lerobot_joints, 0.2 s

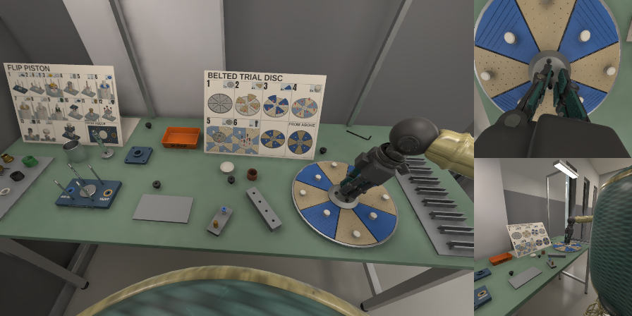R joints 91 62 87 125 -87 -75 -22, 600 -199 61, 2 22 -97, 100 -10 0, 16. Torso joints 610. Base. Head 17 47. Camera 127 22 609, 66 20 -73, 29 -96 0
{"j1.pos": 90.5, "j2.pos": 61.8, "j3.pos": 86.6, "j4.pos": 125.2, "j5.pos": -86.6, "j6.pos": -75.5, "j7.pos": -21.7, "grip.pos": 14, "t1.pos": 610.3, "forward.pos": 0.0, "left.pos": 0.0, "turn_left.pos": 0.0, "pan.pos": 16.6, "tilt.pos": 46.7}

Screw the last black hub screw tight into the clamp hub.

{"j1.pos": 90.4, "j2.pos": 60.6, "j3.pos": 87.1, "j4.pos": 123.2, "j5.pos": -81.8, "j6.pos": -78.8, "j7.pos": -47.0, "grip.pos": 14, "t1.pos": 608.6, "forward.pos": 0.0, "left.pos": 0.0, "turn_left.pos": 0.0, "pan.pos": 16.6, "tilt.pos": 46.7}
